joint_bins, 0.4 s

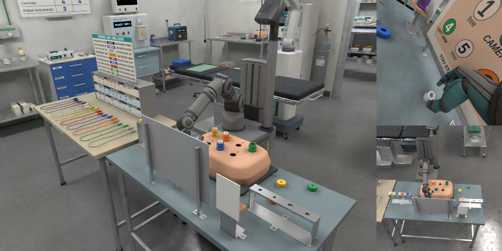R joints -24 43 -16 77 42 31 -47, 617 176 76, -1 0 -100, 85 52 -1, 26, tips 13 13 104, 13 65 105, 6 36 62. Torso joints 472. Base. Camera 1272 984 757, -60 -69 -40, -74 67 -4

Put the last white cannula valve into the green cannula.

133 138 133 121 130 124 125 81 128 128 128 128 128 128 128 128 128 128 128 128 128
